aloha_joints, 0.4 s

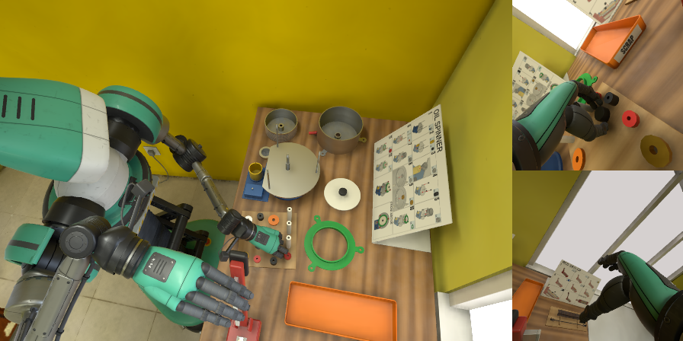R joints 133 63 -80 123 -113 92 -116, 452 -219 571, 49 -9 -87, 85 -15 50, 96, tips 15 -12 123, 21 106 124, 4 106 125, -13 107 122, -28 104 102. L joints 20 12 -46 102 -14 -71 32, 482 13 27, 19 16 -97, -95 26 -14, 35, tips 15 -22 124, 23 -72 125, 6 -71 125, -10 -40 66, -21 -39 59. Torso joints 289. Base. Camera 576 -291 1129, -17 47 -86, 97 21 -8
[0.343, 0.215, -0.807, 1.784, -0.247, -1.242, 0.561, 0.36, 0.015, -0.022, 0.124, 0.023, -0.072, 0.125, 0.006, -0.071, 0.125, -0.010, -0.040, 0.066, -0.021, -0.039, 0.059, 2.325, 1.103, -1.393, 2.155, -1.976, 1.614, -2.025, 1.00, 0.015, -0.012, 0.123, 0.021, 0.106, 0.124, 0.004, 0.106, 0.125, -0.013, 0.107, 0.122, -0.028, 0.104, 0.102, 0.289, 0.000, 0.000, 0.000]

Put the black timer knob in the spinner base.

[0.342, 0.216, -0.807, 1.782, -0.249, -1.238, 0.564, 0.24, 0.015, -0.027, 0.124, 0.023, -0.066, 0.125, 0.006, -0.063, 0.125, -0.009, -0.040, 0.066, -0.021, -0.038, 0.060, 2.325, 1.102, -1.393, 2.154, -1.977, 1.614, -2.026, 1.00, 0.015, -0.012, 0.123, 0.021, 0.106, 0.124, 0.004, 0.106, 0.125, -0.013, 0.107, 0.122, -0.028, 0.104, 0.102, 0.289, 0.000, 0.000, 0.000]
